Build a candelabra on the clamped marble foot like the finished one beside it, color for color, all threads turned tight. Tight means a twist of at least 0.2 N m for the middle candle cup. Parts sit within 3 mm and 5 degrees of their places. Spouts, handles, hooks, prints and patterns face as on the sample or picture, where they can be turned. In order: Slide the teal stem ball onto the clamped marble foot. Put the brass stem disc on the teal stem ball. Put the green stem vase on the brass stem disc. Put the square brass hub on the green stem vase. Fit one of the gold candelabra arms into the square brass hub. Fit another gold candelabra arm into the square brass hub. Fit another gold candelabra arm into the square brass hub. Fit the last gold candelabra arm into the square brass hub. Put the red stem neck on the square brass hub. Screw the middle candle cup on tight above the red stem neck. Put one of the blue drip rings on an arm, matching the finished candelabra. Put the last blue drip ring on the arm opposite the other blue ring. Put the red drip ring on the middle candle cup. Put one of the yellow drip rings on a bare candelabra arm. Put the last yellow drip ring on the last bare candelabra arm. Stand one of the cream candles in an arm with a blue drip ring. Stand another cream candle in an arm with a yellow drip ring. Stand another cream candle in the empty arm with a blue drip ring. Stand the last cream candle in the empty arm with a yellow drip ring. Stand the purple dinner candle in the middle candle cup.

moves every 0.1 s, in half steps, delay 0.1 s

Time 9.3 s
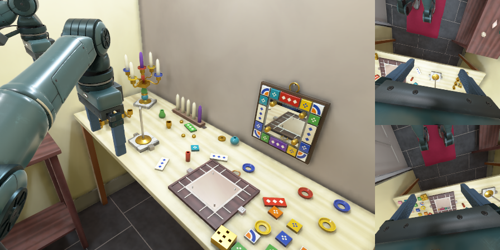C532 R458582362499600500434499575110e451547289 L398576427499600500434500576110e337553399

hold
B502501500
B507505500
B515510500
B522515500
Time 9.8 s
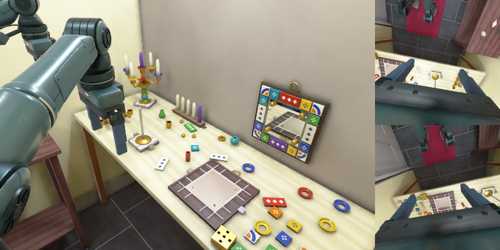C532 R459582365500600500434499575110e452547293 L399576430499600500434499576110e337553402

B529520500
B535524500
B540528500
B545531501
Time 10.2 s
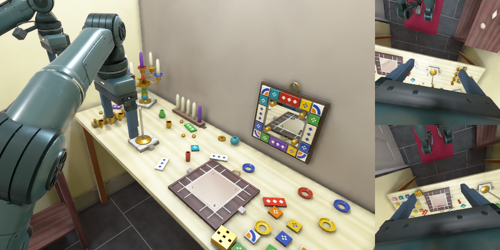C532 R464582382500600500434499575110e456547310 L403576448499600500434499575110e342553419

B549533501
B551534500
B553536500
B554537500
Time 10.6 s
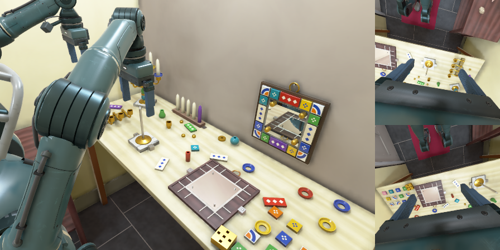C532 R470582408499600500434499575110e463547336 L410576474499600500434499575110e349553445

B553537501
B552536500
B550534500
B548532500
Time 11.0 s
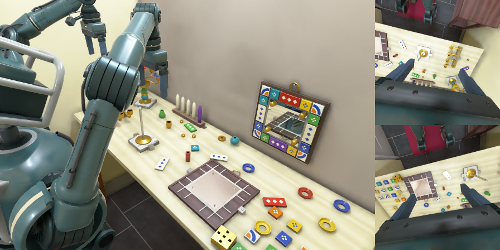C532 R477582436499600500434500575110e470547363 L417576501499600500434500575110e355553472

B544530501
B538526501
B532522500
B526518500
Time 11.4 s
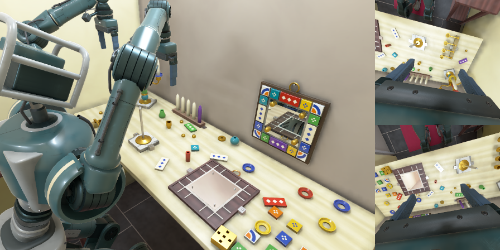C532 R482582456499600500434500575110e475547383 L422576521499600500434500575110e360553492

B520514500
B512508500
B505503500
hold
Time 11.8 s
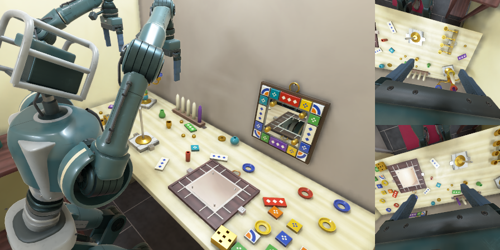C532 R484582463499600500434500575110e477547390 L424576528499600500434500575110e362553499

hold
hold
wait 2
R500498500 L500498500
R500488500e500488500 L500488500e500488500
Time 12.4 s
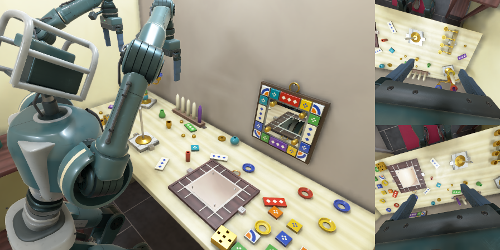C532 R484582463499600500434500575110e477547390 L424576528499600500434499575110e362553499

R500476500e500474500 L500474500e500474500
R500462500e500462500 L500462500e500462500
R500452500e499460501 L500454500e503458500
R500450500e498460504 L500450500e504456499
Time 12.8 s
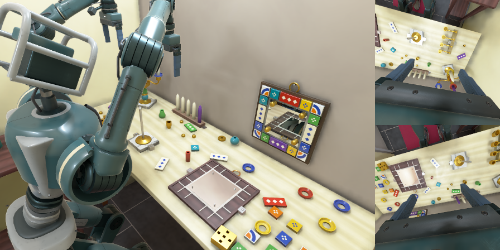C532 R484575463499600500434499575110e477540391 L424569528499600500434500575110e363546499

R500452500e500460503 L500452500e503456497
R500458500e500460500 L500458500e501458499
R500460500e500458500 L500460500e500460500
R500462500e500460500 L500460500e499460501
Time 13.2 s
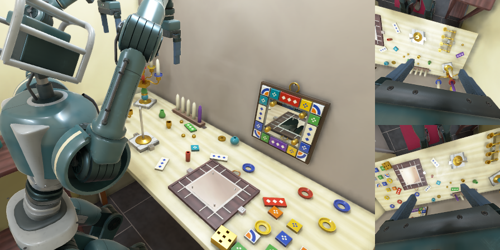C532 R484565463499600500434499575110e477531391 L424559528499600500434499575110e363537499

R500462500e500460500 L500462500e499460501
R500462500e500460500 L500462500e499460501
R500460500e500460500 L500462500e499460501
R500460500e500460500 L500460500e500460500
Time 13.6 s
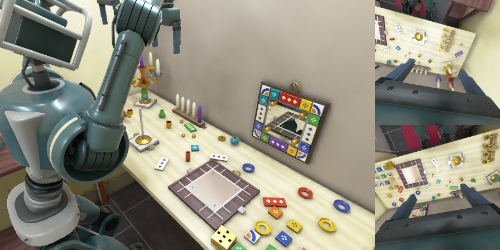C532 R484557463499600500434500575110e477522391 L424550528499600500434499575110e363528499

R500460500e500460500 L500460500e500460500
R500464500e501460499 L500464500e497460500
R500474500e502460496 L500474500e491464503
R500488500e502476496 L500488500e493480504
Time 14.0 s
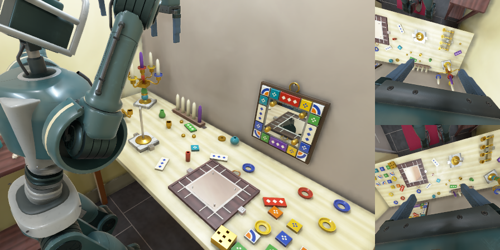C532 R484548463500600500434499575110e477513390 L424542528499600500434499575110e363519499

hold
hold
L500498500
hold
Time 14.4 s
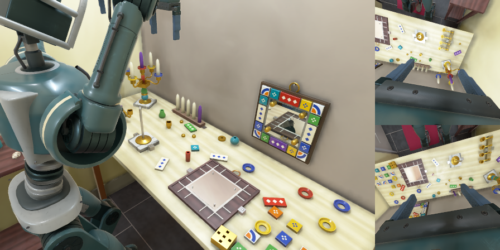C532 R484548463499600500434499575110e477512390 L424542528499600500434500575110e362519499

R500500500
R508506503500502500500 L500510503
R518516508500504500500e525514507 L500528506500500500497
R539528516500518500500 L501558510
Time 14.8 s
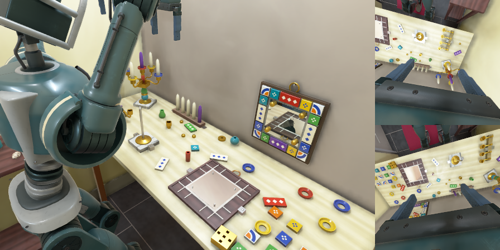C532 R486549464500600500435500576110e479513391 L424544528499600500434499575107e361520500

R559538525500534500500 L499586514500500500470
R575546534501554499500e531530531 L498610515
R582550538504568499500e538538533 L498624515500500500460
R588554539508576500500e544546530 L501630516500500500466
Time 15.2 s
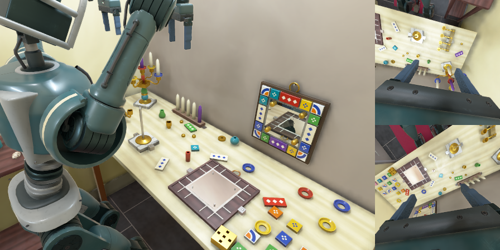C532 R501559470500600502468499595110e487520397 L423567531499600500434499575080e354527506

R586554537511578503497e542546524 L501626513
R585556536514578503500e543546517 L500618511
R585558536517578503492e546550512 L500608511
R582560536520578504500e542548504 L500580508
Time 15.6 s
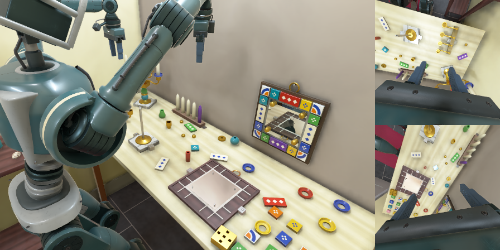C532 R520571478500599511526489596099e496531402 L423593534499600500434499576055e351535512

R579562533523578504491e541544497 L500548506
R578566531527578505500e539538489 L500522503
R577570530530576505490e536536486
R574572530532576505500e535534481 L500500500
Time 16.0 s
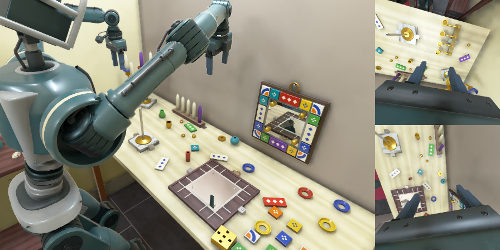C532 R537586485507596527575477562081e505540401 L423600534499600500434499576055e351537514

R570576528535574506489e536538477
R567580525538574506500e538542476
R561584522539572507491e532542479
R553588519541568506500e529542481
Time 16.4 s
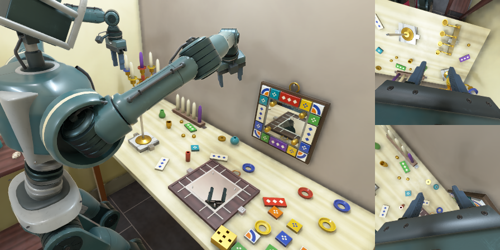C532 R552603491523587544596472505062e512549397 L423600534499600500434499576055e351538514

R546592514542566504496e529550484
R535588511539560504500e519544494
R524584505537552504500e511538503
R515582502534548504500e511546506
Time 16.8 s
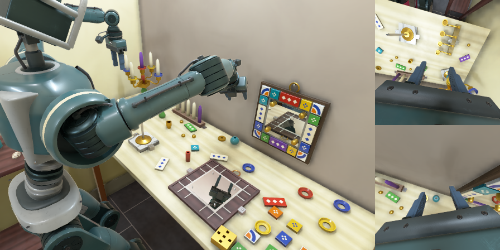C532 R561623493542574552588481456058e517559395 L423600534499600500434499576055e351538514

R507590499532546505500e515568505
R506594497530544505500e512580508
R509598497524536505500e504578516
R508600500517524503500
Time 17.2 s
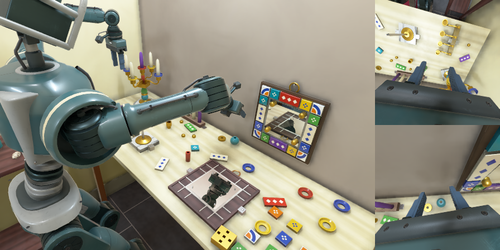C532 R562644492555566551570497429058e519575397 L423600534499600500434499576055e351537514

R508598500507512502500
R507590499503504500500
R506562500
R501538499
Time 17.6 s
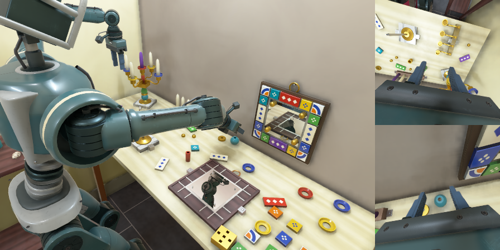C532 R564662492558564551566500425058e517589401 L423600534499600500434499576055e351537514

R499518501
R500510500
hold
hold
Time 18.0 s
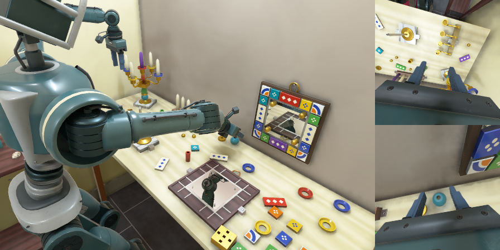C532 R564665492558564551566500425058e516591402 L423600534499600500434499576055e351537514

hold
R501510504
R503524506
R500542506e484526521
R501552504
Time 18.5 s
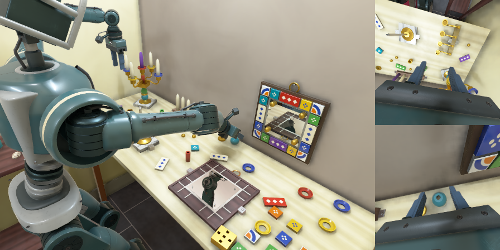C532 R564669493558564551566500425058e514595404 L423600534499600500434499576055e351537514

R501546501
R500528500
hold
R500504500
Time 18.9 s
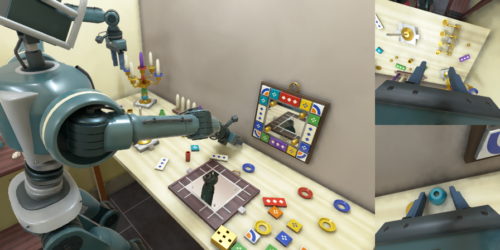C532 R564677494558564551566500425058e511600406 L423600534499600500434499576055e351537514

R501500499
R500500500499500501479
hold
hold
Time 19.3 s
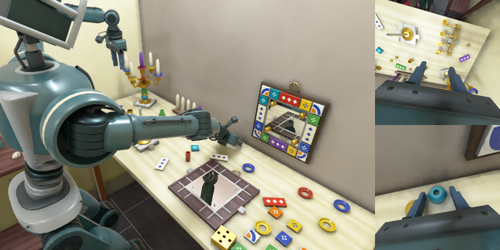C532 R564677494557564550566500425050e511600407 L423600534499600500434499576055e351537514

hold
hold
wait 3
R500484500
R499466499
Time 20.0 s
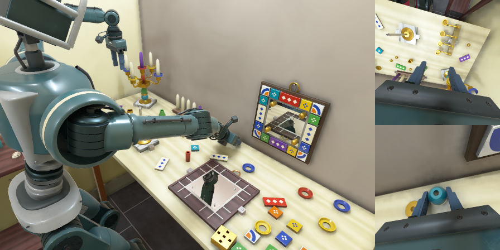C532 R564677494557565550566500425042e511599406 L423600534499600500434499576055e351537514

R493432501500496500500
R483408505499490501500e529426476
R467398512496478504500e526416473
R447400516493466504500e524422467
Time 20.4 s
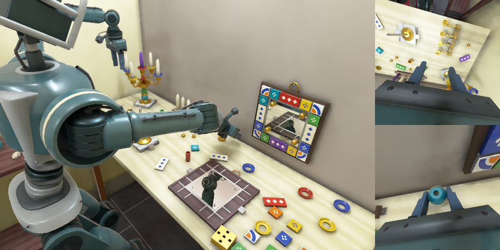C532 R561661494554565553570500429042e517585401 L423600534499600500434499576055e351537514

R426404523491450505500e514420468
R407412523490438507500e506420478
R390420523491434505500e504438477
R383432518493434504500
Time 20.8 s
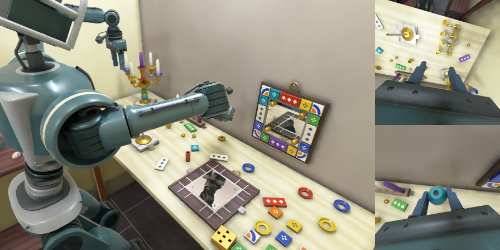C532 R544641499528571564592499460042e519569395 L423600534499600500434499576055e351537514

R375440512496432504500
R371444508498432504500
R370450504500434506500
R366452499503432506500
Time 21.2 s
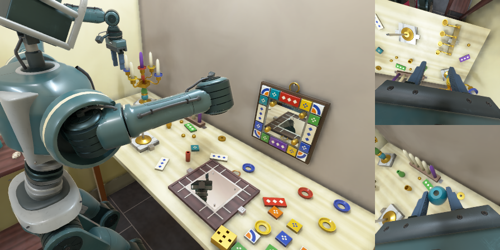C532 R517629501493574567600501509042e521570391 L423600534499600500434499576055e351538514

R369456491505432506500
R369460485507434505500
R368464481510434505500
R368470478511436506500
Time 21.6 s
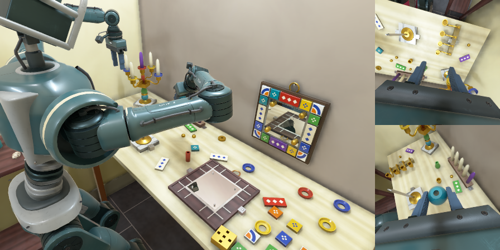C532 R489620499460571558584502555042e521576392 L423600534499600500434499576055e351538514

R369478477511446506500
R373486478508458506500
R386502486506474503500e486502532
R400518495
